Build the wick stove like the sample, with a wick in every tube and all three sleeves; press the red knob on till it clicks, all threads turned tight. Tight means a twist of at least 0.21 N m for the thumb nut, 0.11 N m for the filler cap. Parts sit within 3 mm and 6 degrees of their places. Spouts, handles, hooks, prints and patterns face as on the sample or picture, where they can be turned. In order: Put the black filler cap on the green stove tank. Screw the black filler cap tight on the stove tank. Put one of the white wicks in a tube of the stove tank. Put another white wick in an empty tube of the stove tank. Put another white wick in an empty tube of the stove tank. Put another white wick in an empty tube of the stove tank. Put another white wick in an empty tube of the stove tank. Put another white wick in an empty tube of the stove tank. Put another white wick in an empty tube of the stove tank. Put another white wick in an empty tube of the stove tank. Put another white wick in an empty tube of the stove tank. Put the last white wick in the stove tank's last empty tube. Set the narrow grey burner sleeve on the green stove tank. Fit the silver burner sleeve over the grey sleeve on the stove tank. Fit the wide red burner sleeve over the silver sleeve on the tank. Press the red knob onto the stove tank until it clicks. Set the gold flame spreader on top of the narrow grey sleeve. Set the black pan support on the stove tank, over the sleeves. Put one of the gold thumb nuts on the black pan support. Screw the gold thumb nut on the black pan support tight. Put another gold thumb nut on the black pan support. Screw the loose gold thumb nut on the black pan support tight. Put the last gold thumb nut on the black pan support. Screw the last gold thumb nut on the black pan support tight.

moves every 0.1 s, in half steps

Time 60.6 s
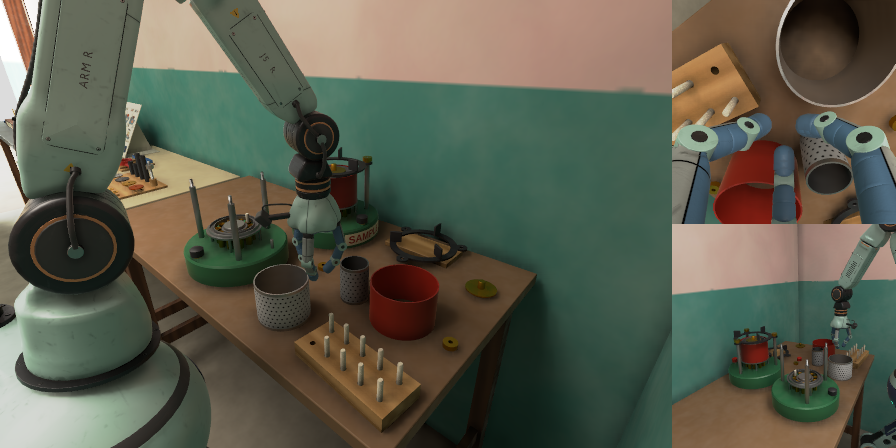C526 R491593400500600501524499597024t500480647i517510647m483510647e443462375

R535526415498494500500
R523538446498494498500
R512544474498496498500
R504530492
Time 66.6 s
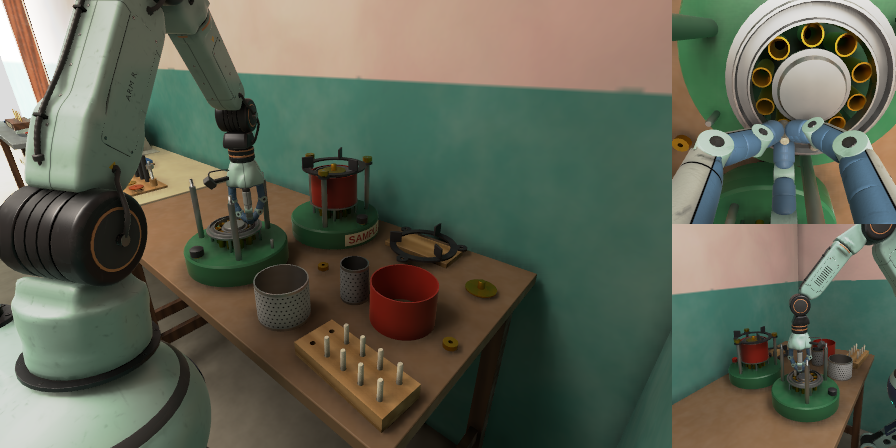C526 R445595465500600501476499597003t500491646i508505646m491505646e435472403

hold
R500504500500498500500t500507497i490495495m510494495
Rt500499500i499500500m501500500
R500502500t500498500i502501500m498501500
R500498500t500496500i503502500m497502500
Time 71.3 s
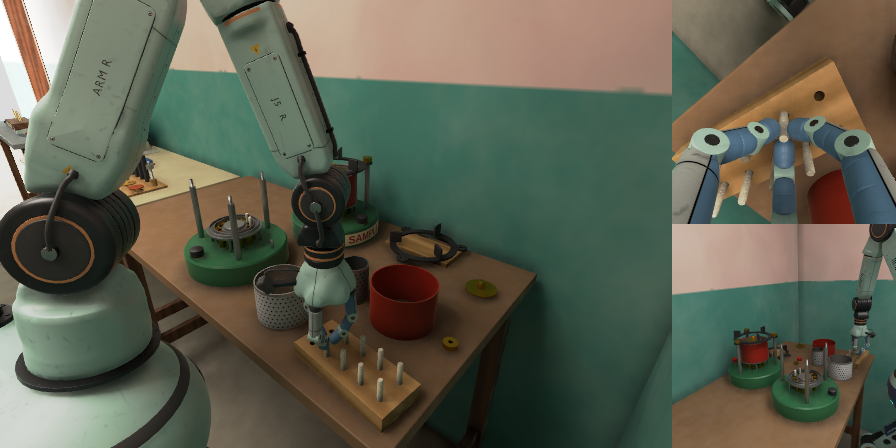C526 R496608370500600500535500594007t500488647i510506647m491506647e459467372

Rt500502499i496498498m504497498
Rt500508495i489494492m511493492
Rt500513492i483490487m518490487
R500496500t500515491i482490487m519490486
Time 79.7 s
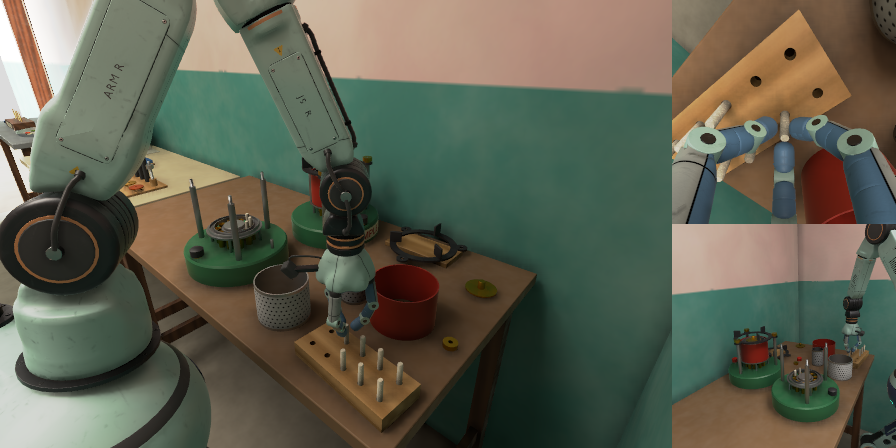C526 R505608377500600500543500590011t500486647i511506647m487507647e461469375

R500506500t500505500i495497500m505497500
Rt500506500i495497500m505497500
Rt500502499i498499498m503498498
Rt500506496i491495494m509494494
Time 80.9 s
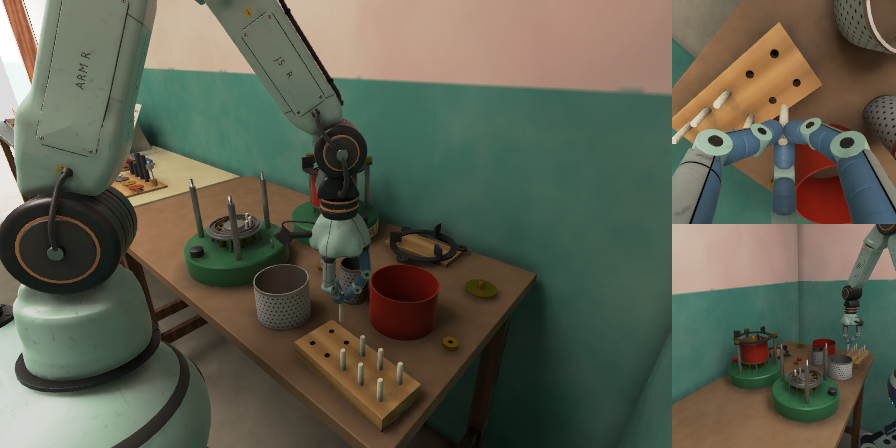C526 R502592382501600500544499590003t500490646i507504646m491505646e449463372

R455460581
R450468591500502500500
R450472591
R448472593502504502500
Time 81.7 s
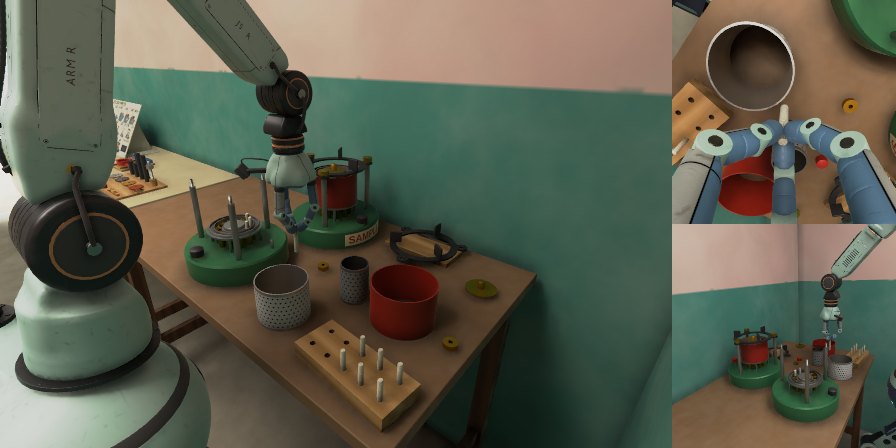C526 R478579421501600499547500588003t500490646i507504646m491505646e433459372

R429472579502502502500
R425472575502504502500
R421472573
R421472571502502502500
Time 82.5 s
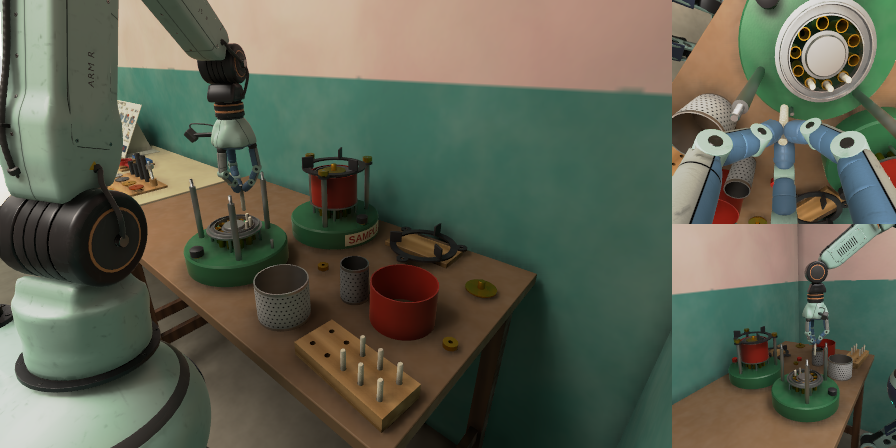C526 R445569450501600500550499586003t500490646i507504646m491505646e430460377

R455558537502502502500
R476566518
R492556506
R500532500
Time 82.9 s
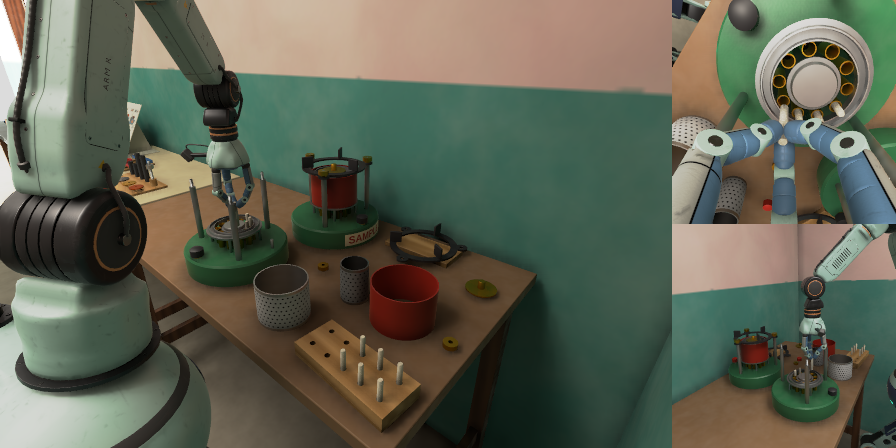C526 R440582454500600500551500586003t500490646i507504646m491505646e431463387

hold
hold
R500500500
R500502500
R500508500
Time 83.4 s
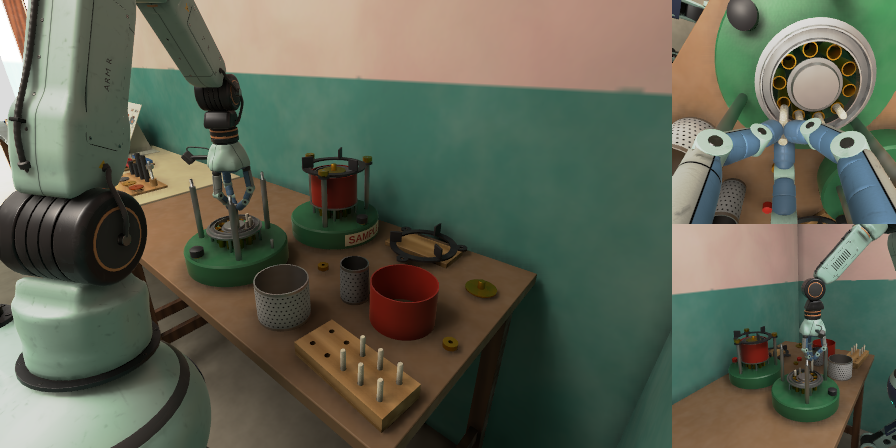C526 R440582454500600501551499586003t500490646i507504646m491505646e431464387

R498516500
R498526500
R500532500
R500534500
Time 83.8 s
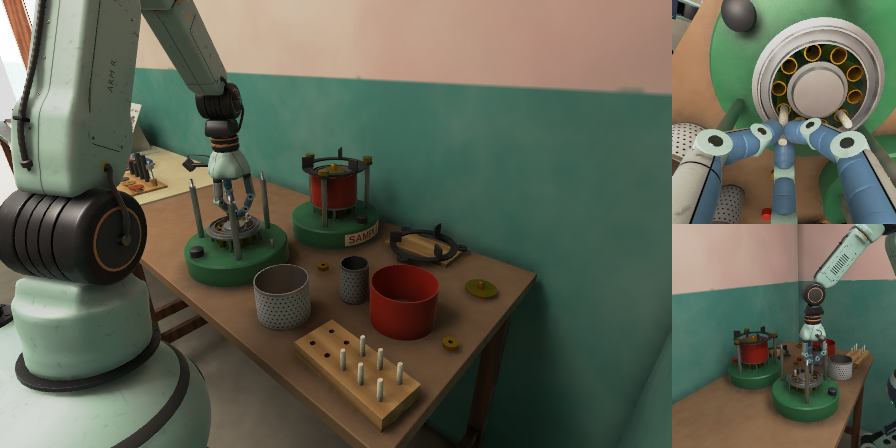C526 R440587454500600501551499586003t500490646i507504646m491505646e431465391

R500538502m518488487
R498542502
R498538502
R498524500
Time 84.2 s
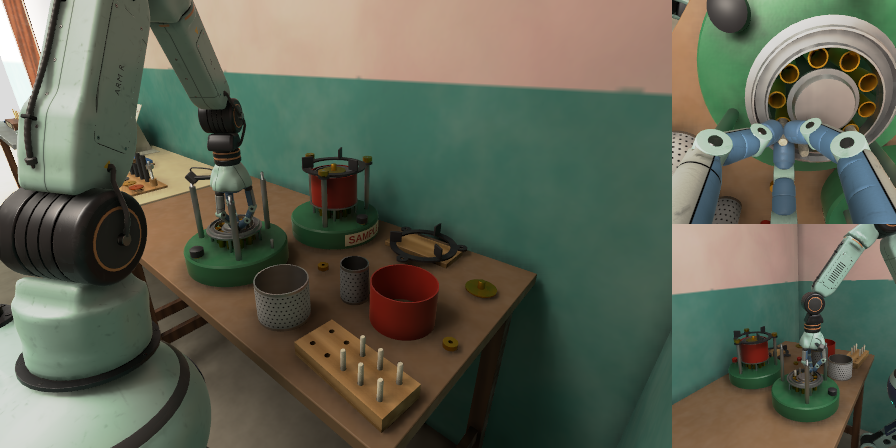C526 R440595454500600501551499586003t500490646i507504646m491505646e432468396

hold
R500504500
hold
Rt500510495i487493492m514491491
Rt500504498i495497497m505497497
R500502500t500499500i501500500m499500500
Rt500497500i503501500m497501500
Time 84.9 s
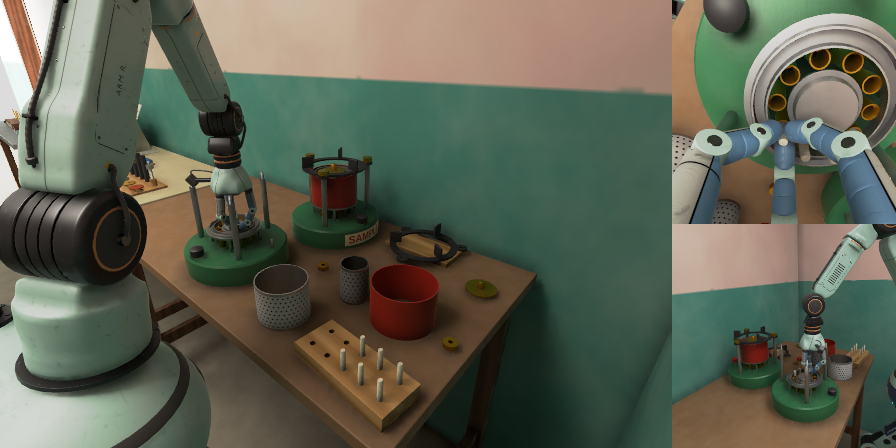C526 R440596454500600501551499586005t500490646i508505646m490506646e432468396

R500496500t500495500i504502500m496502500
R500474500t500490500i509505500m492504500
R500444500i508505500
R500416500t500496500i505503500
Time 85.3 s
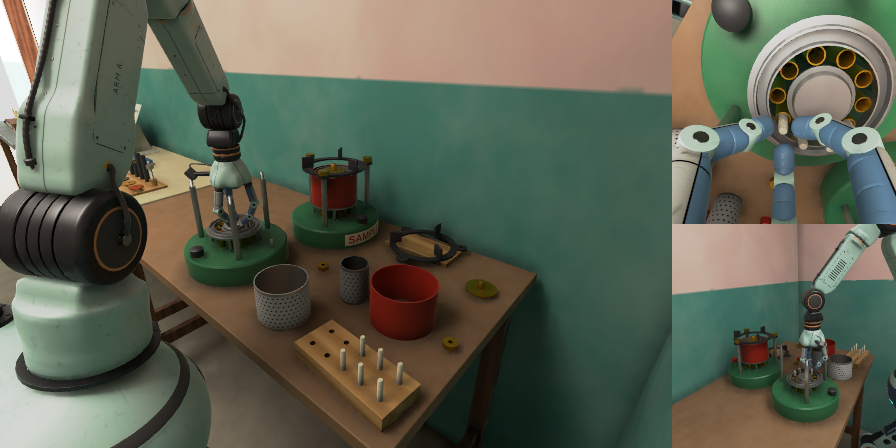C526 R440590454500600501551499586021t500481646i515509646m484509646e432466392

R500398498t500499501m498501501
R504392494
R510396486
R523420466
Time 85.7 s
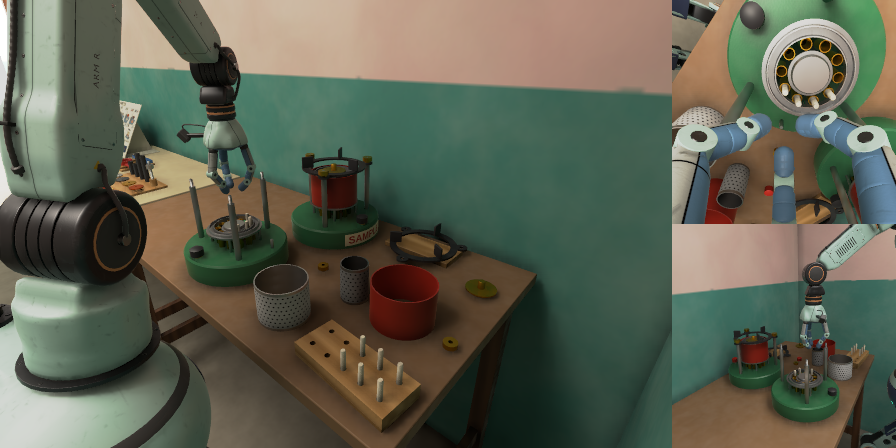C526 R441567453500600501551499586025t500480647i517510646m482510647e429460378

R539446443
R551482427
R557514417
R559532415
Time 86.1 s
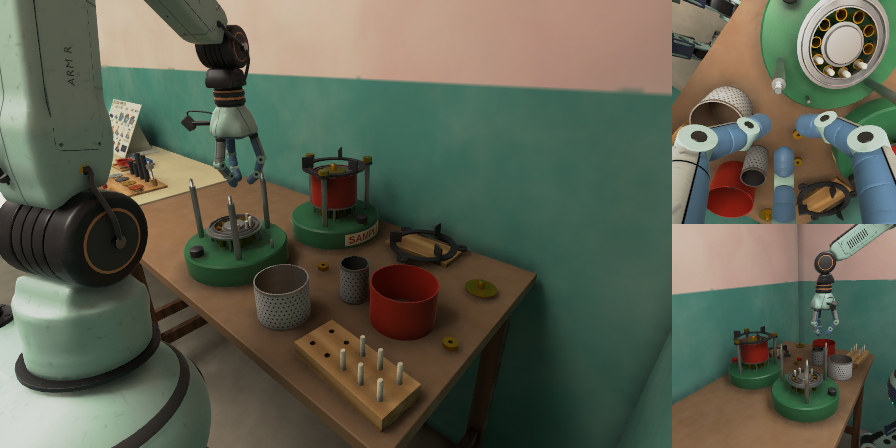C526 R451562438500600501551499586025t500480647i517510646m482510647e427458365

R559536415
R559538415
R559538415
R559538415
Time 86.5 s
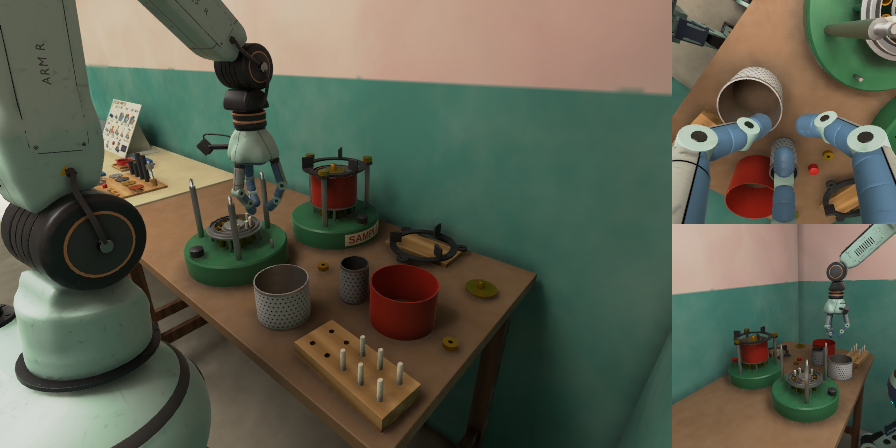C526 R464570419500600501551499586025t500480647i517510646m482510647e423457360

R557538415
R557538415
R559538415
R561538415
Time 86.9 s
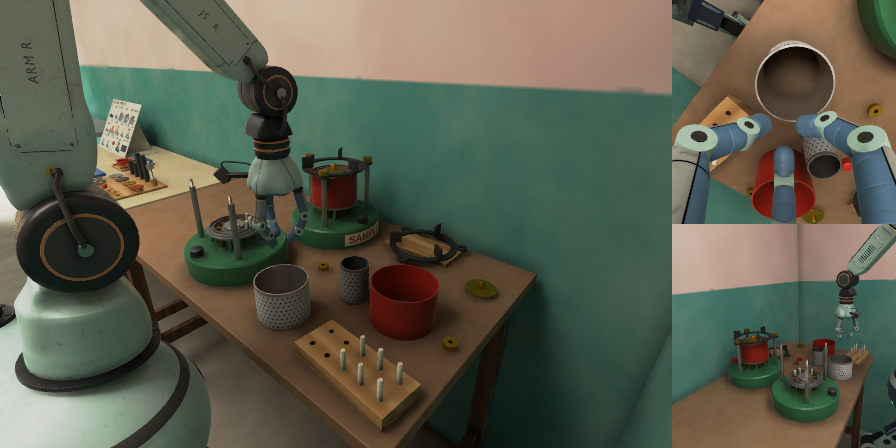C526 R476578401500600502551499586025t500480647i517510646m482510647e423457363

R561540415
R561540415
R561540413
R559538415
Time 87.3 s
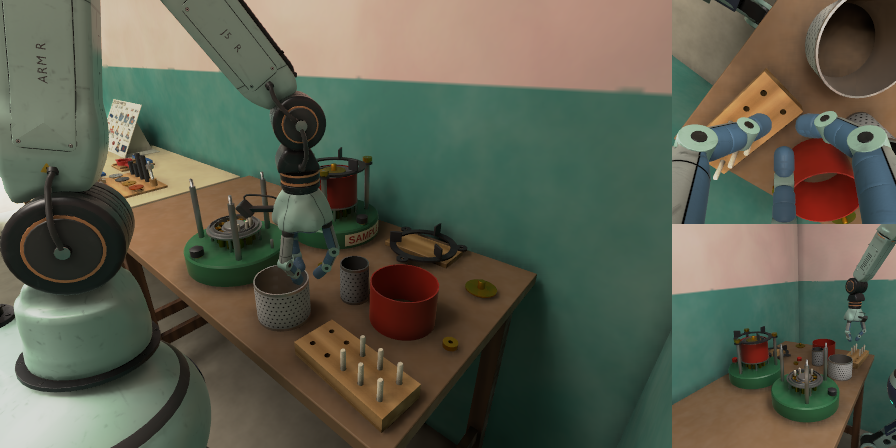C526 R489586382500600502551499586025t500480647i517510646m482510647e432459368

R559540415496500498500
R557544419
R551550429
R533554451
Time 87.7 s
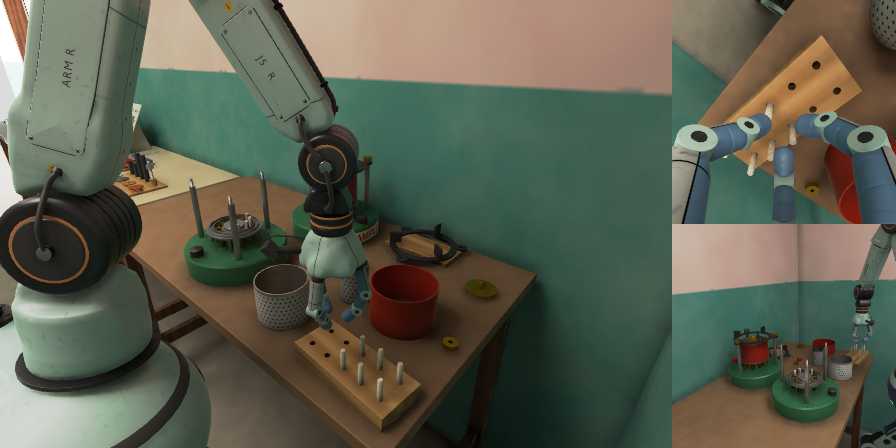C526 R501595365500600501551500586025t500480647i517510646m482510647e449463368

R516552478
R504534494
hold
hold
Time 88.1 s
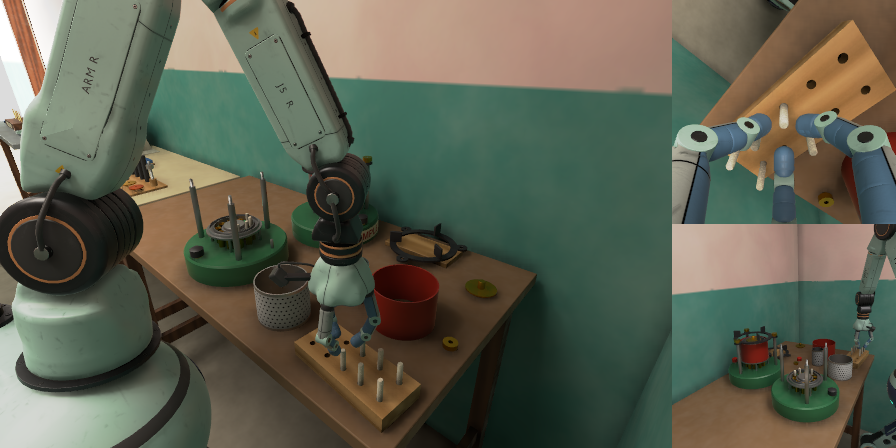C526 R503602362500600500551500586025t500480647i517510646m482510647e457466368

hold
R502508500t500506500i496498501m505497500
R502518500
R502526500t500506500i496498500m505497500
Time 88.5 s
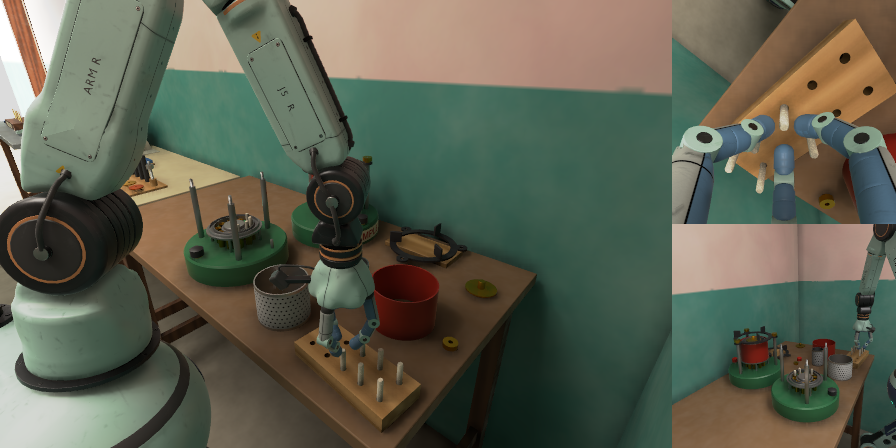C526 R503604362500600500551500586018t500484647i515509647m485509647e459466368

R500528500t500506499i494497499m505497499
R500520500t500506500i495497500m505497500
Rt500505500i495497500m505497500
Rt500505500i495497500m505497500
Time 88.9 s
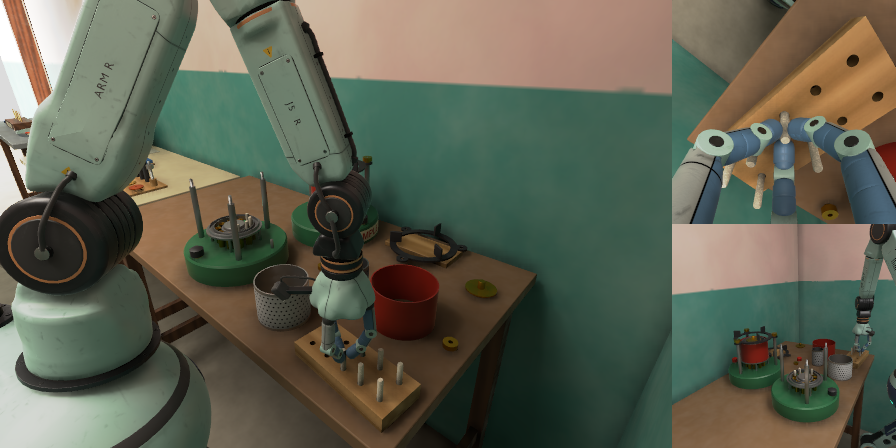C526 R503608362501600500551500586007t500490647i510506647m490506647e463468369

Rt500505497i493496495m507496495
Rt500510493i486492490m514492490
Rt500514490i481489485m519489485
Ri482489487m518490487
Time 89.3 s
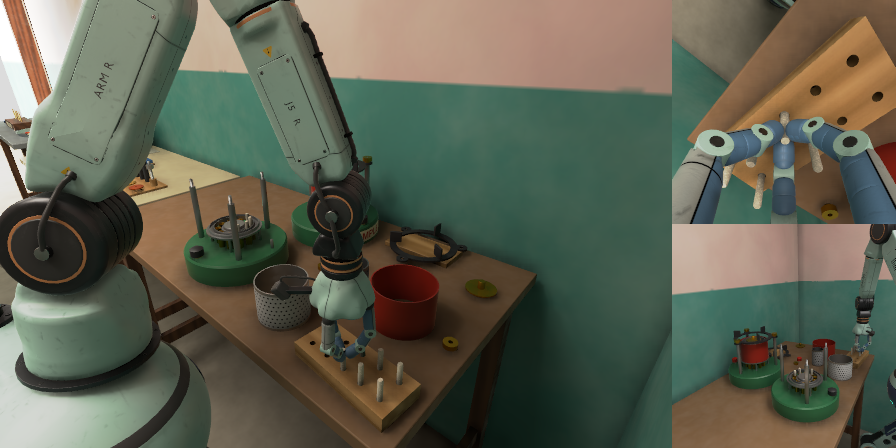C526 R503608362501600500551500586003t500491646i509505646m491505646e463468369

R500496500t500513492i482490488
R500472500t500513493
R498446502500502500500
R494430514500506500500
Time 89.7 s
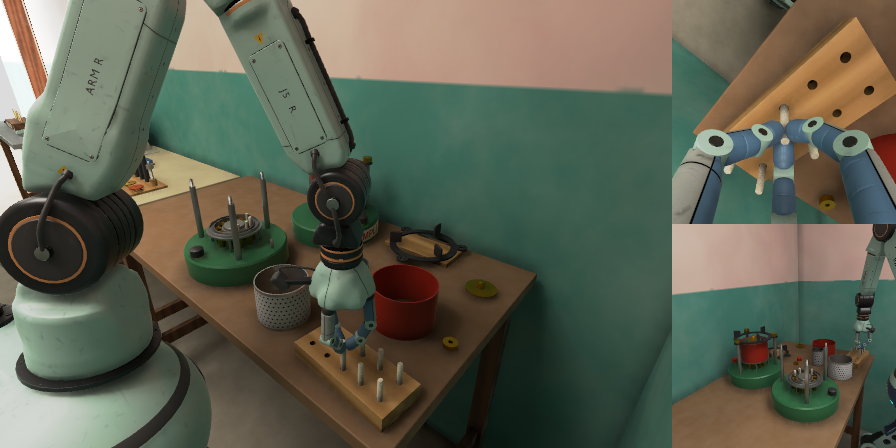C526 R503602362501600500551500586003t500491646i509505646m491505646e457465368

R489428532500508500500
R481438560500508500500
R473454586500508502500
R470464599500508502500
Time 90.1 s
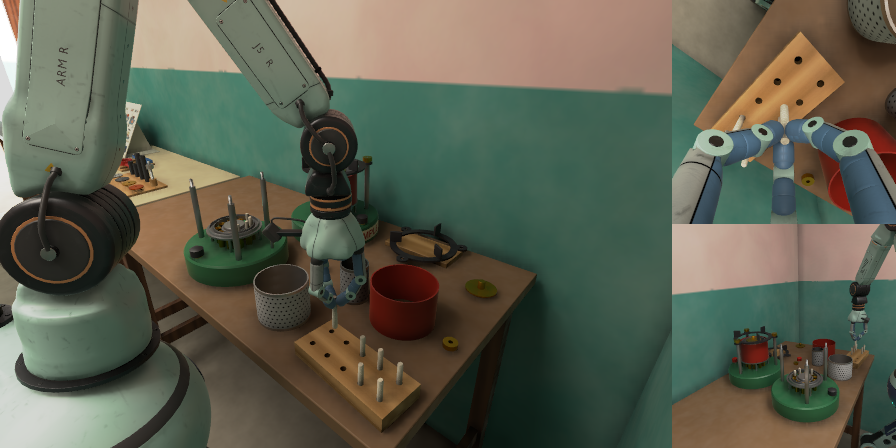C526 R499589375501600499557500582003t500491646i509505646m491505646e442461370

R468468601502508500500
R466468601502508500500
R464466599502508502500
R462466597502508502500
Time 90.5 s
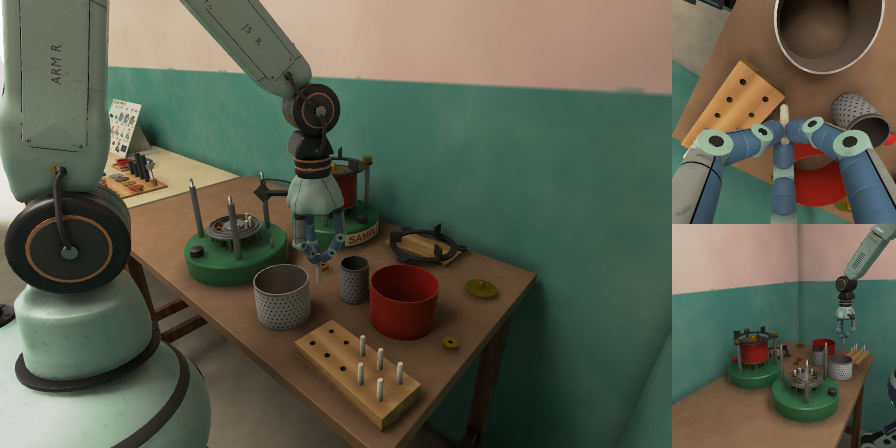C526 R491581396501600499561500579003t500491646i509505646m491505646e433459370

R456468595502510502500
R448466593502510500500
R441466589502508500500
R435466585502508502500
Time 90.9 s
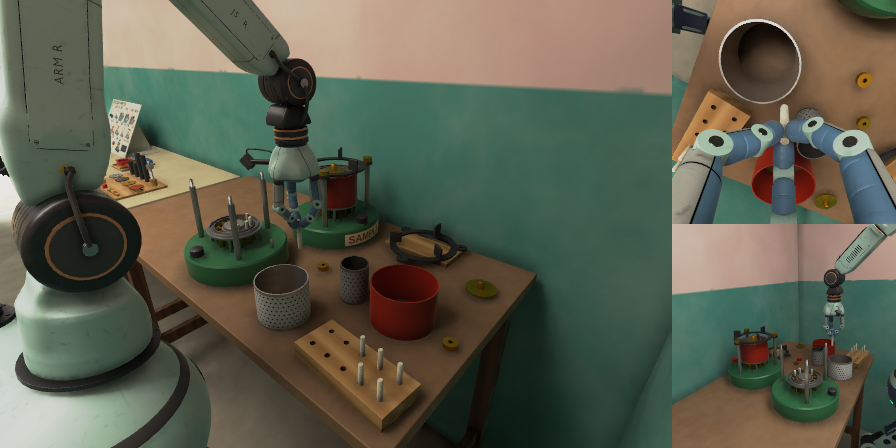C526 R480574416502600499567500574003t500491646i509505646m491505646e429458369

R431466581502508502500
R425466573502508502500
R419466567502508502500
R415466565502510502500
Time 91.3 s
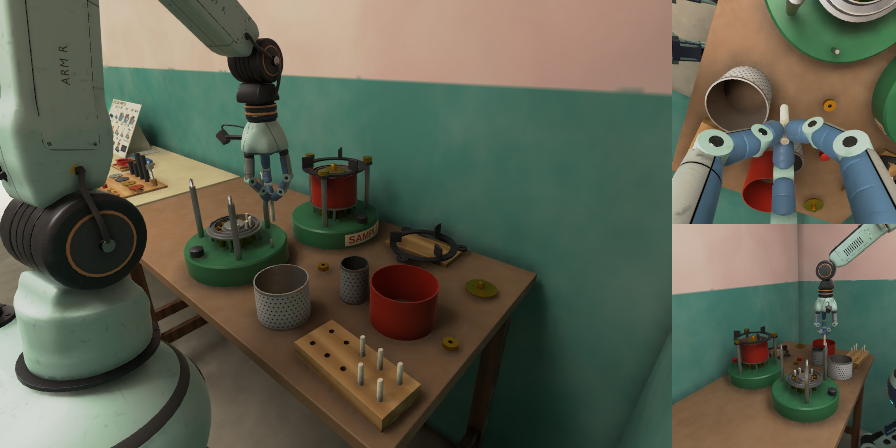C526 R464566432501600500571499570003t500491646i509505646m491505646e428458367

R413468563502510502500
R411474562502508502500
R411482560502508502500
R417508555500510502500
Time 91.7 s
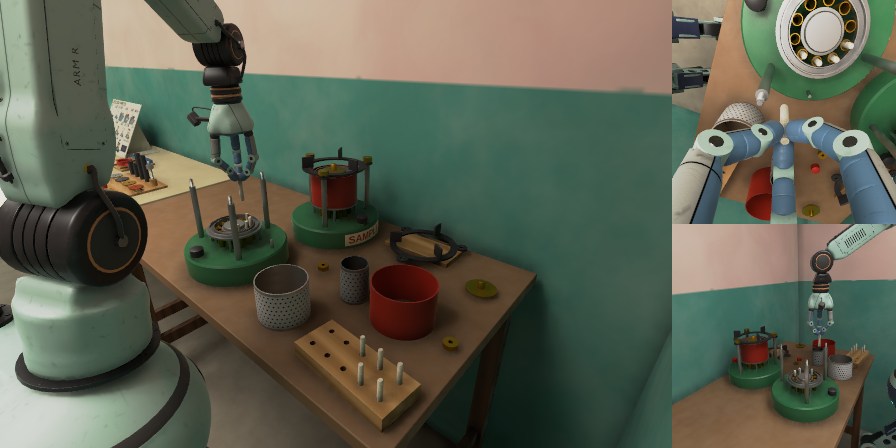C526 R445560445502600500576499565003t500491646i509505646m491505646e428458369

R429540547500512504500
R453574533502512504500
R474594516502510502500
R490586506500506502500
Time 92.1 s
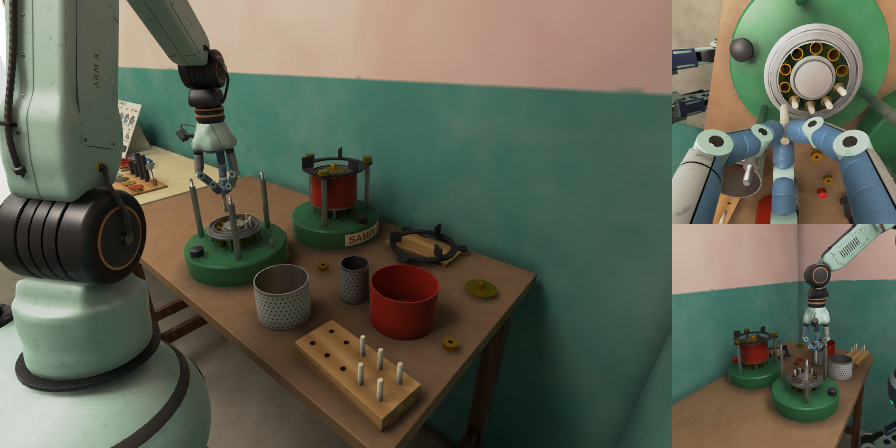C526 R434574453501600500581499558003t500491646i509505646m491505646e429461381

R498564502500504502500
R500532500
R500510498502502500500
hold
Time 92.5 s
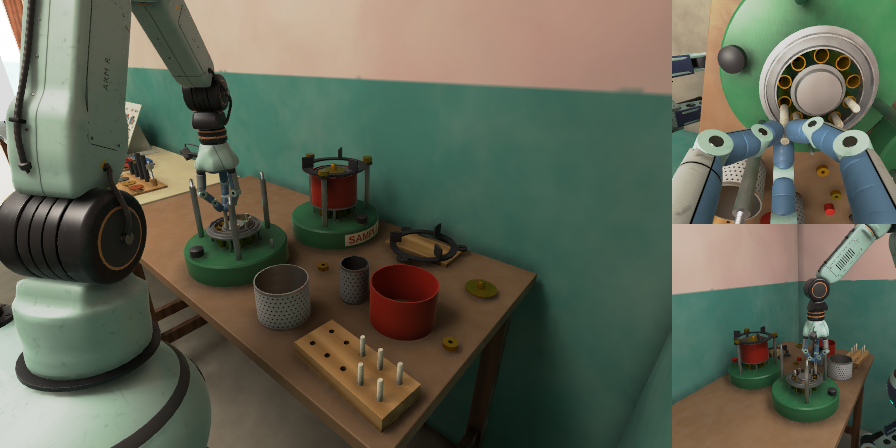C526 R434582453500600500583500556003t500491646i509505646m491505646e429463386

hold
R500506502
R498512502
R498516502
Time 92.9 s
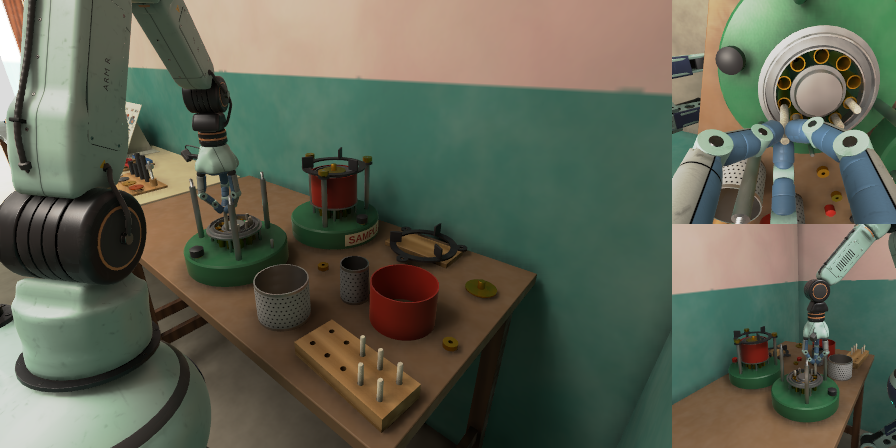C526 R434583453500600501583500556003t500491646i509505646m491505646e429464387

R500518502
R500524500
R500530500
R498532500
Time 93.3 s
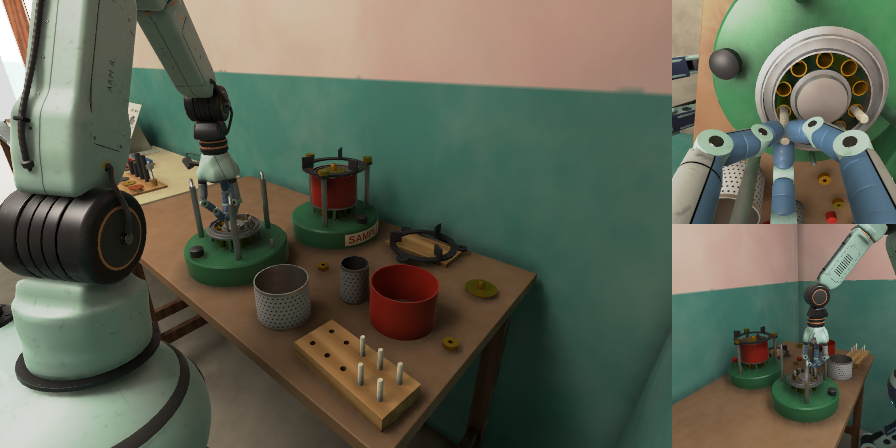C526 R434588453500600501583500556003t500491646i509505646m491505646e430465391

R498536498
R500536500
R500532500
R500522500
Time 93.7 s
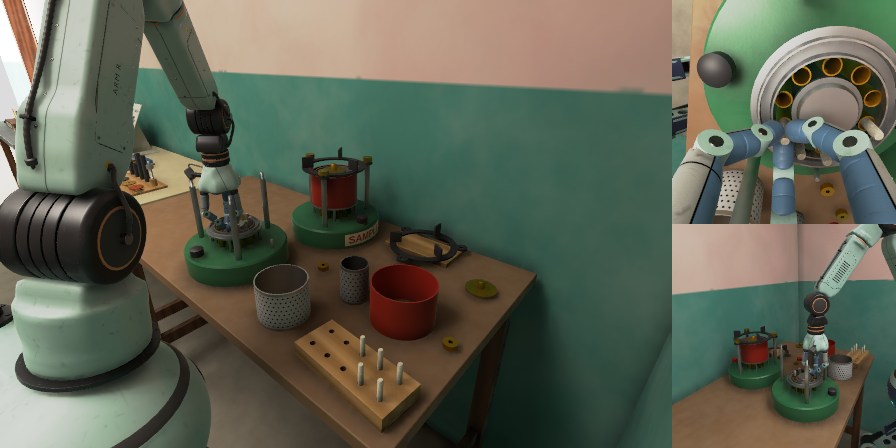C526 R434595453500600501583500556003t500491646i509505646m491505646e430467395

hold
R500504500
hold
Rt500510495i487492492m513493493
R500502500500498500500t500503499i495497498m505498498
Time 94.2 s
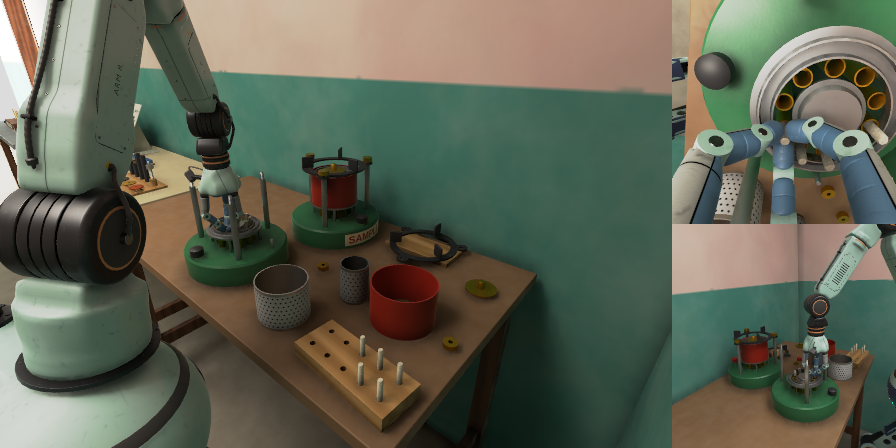C526 R434596453500600501583500556003t500491646i509505646m491505646e430467396

Rt500499500i501501500m499500500
R500502500t500497500i503502500m497501500
R500496500t500495500i504502500m496502500
R500472500t500490500i507504500m492505500
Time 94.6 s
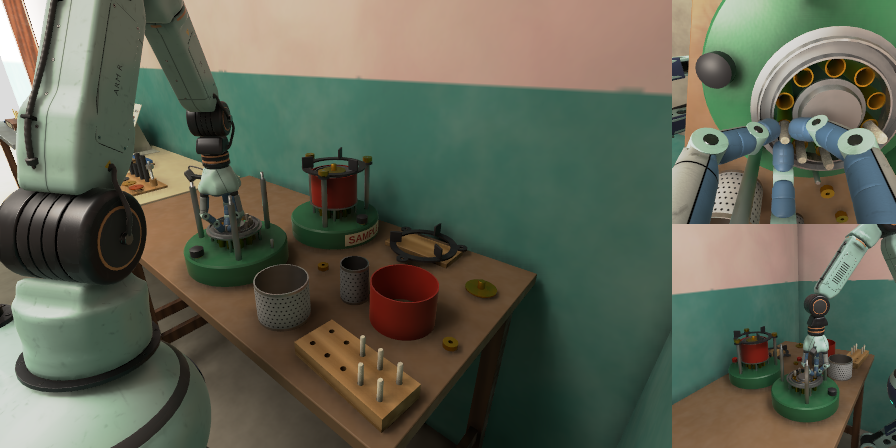C526 R434595453500600500582500557011t500487646i512507646m488506646e430467395

R500442500500496500500m494504500
R500414500500492500500t500495500
R500398498500492500500m499501501
R504392494498490500500t500500501
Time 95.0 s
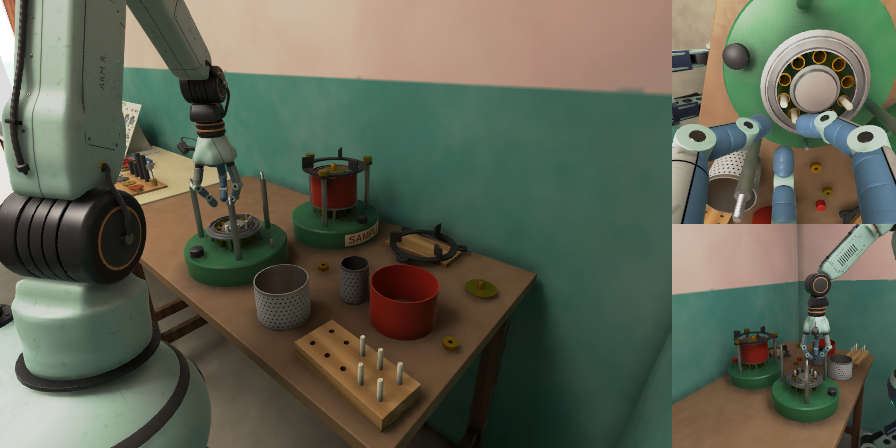C526 R434575453500600501579499561024t500480646i517510646m483510646e429462384

R514396486498488500500
R531418467500486500500
R549450447500486500500
R565486433498488500500
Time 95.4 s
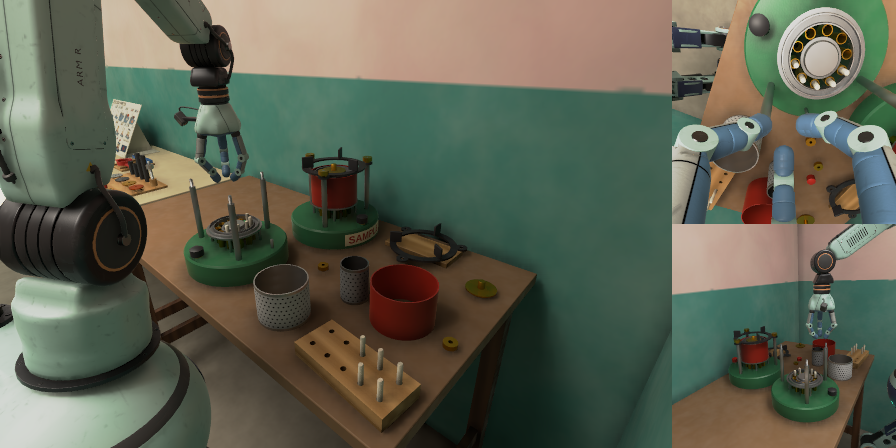C526 R442560444500600501573499569024t500480647i517510646m483510647e428458369

R571514425498490500500
R571530425498490498500
R571536425498490498500
R573540423498490498500
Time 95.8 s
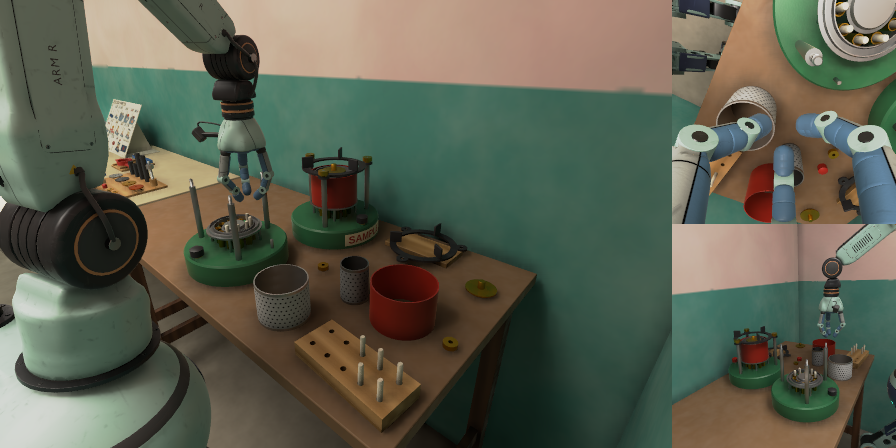C526 R457567428500600501567500574024t500480647i517510646m483510647e425457362

R573540423500490498500
R571538423500490498500
R571538423498490498500
R573540423498490498500
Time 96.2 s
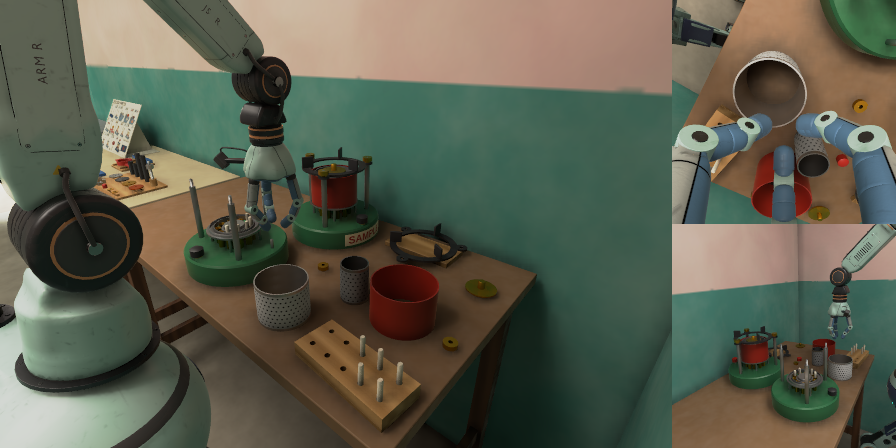C526 R473575411500600501561499579024t500480647i517510646m483510647e424457363

R573538425498490498500
R573540423498490498500
R575540423498490498500
R573538423498490498500
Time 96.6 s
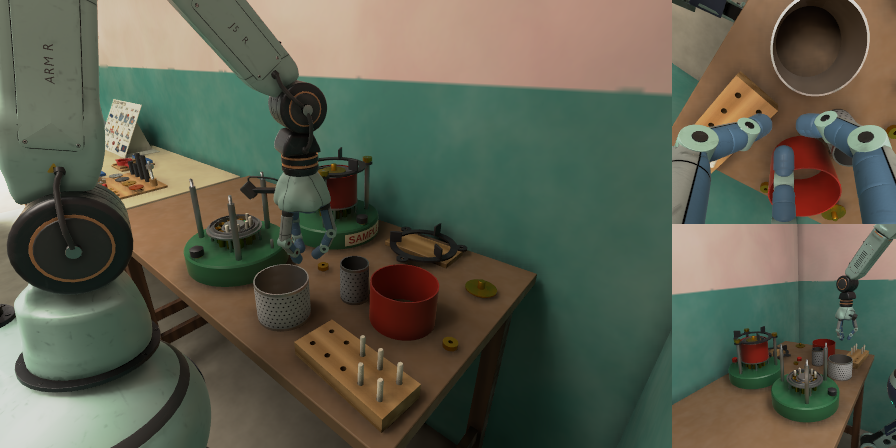C526 R488583394500600501555500584024t500480647i517510646m483510647e431458369

R573538423498490498500
R573538423500490498500
R573540423498490498500
R571546427498490498500
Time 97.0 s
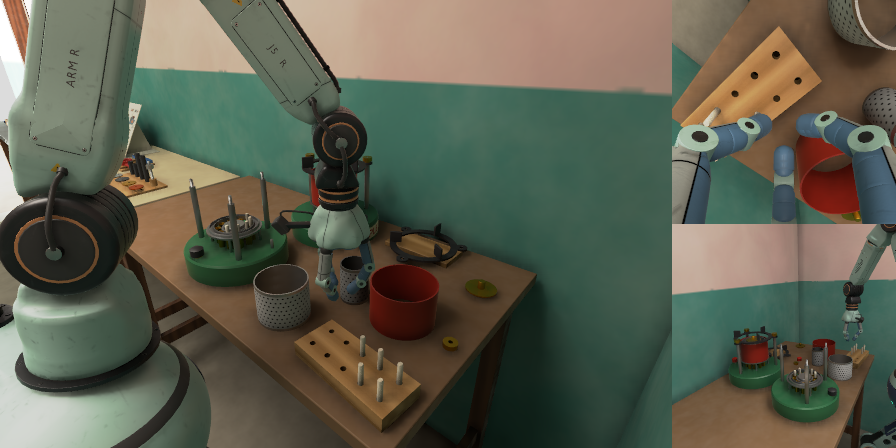C526 R502590380500600501549499587024t500480647i517510646m483510647e445462371

R561552435498490498500
R541556455498492498500
R520552480498494498500
R506534494
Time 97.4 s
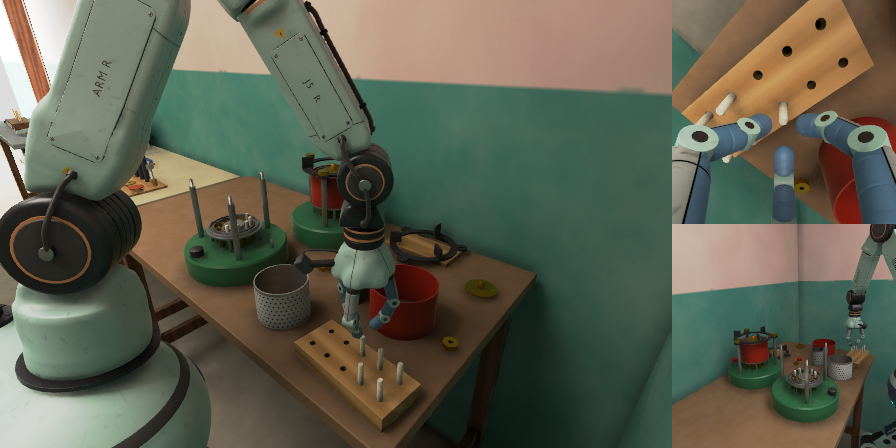C526 R511602370500600500543500590024t500480647i517510646m483510647e460467371

hold
R500502500
hold
Rt500506500i496498501m505497500
R500508500
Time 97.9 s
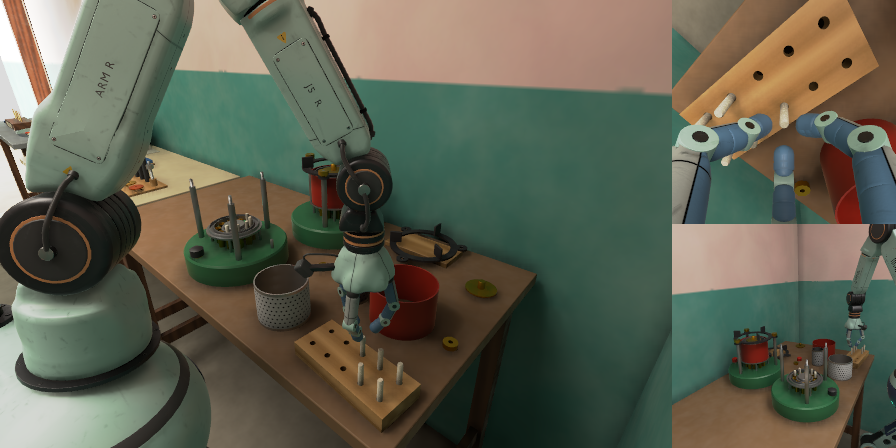C526 R511602370501600500543500590022t500481647i517510647m484509647e461468371

R500518500t500506500i496498500m505497500
R500526500t500506500i494497500m505497500
R500530500t500506500i495497500m505497500
R500518500t500506500i495497500m505497500
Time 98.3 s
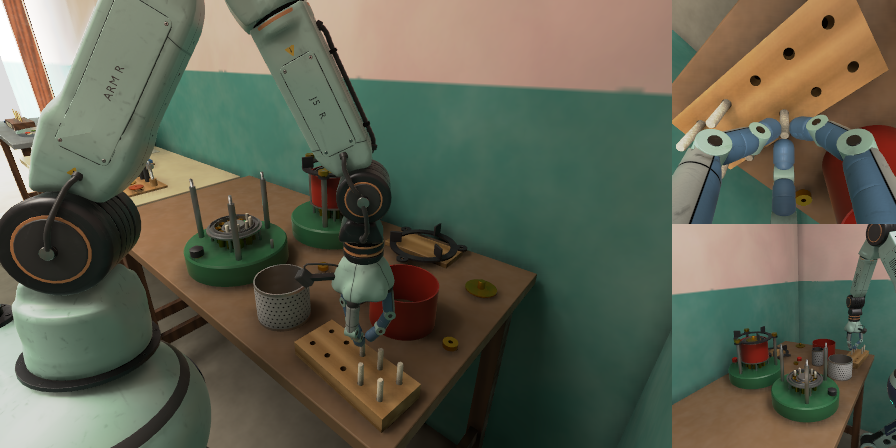C526 R511607370501600500543500590008t500489647i511507647m490506647e466470372

R500506500
Rt500506497i492495495m508495495
Rt500511493i484491490m515491490
Rt500515490i480488485m520489485
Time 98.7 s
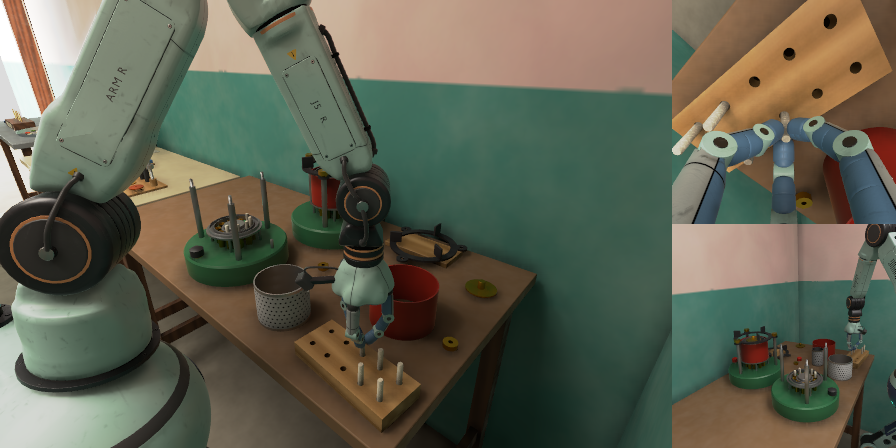C526 R511608370501600500543500590004t500491647i510506647m491505647e466471372

Ri480489486
Ri481489487m519490487
R500496500
R500472500t500514492
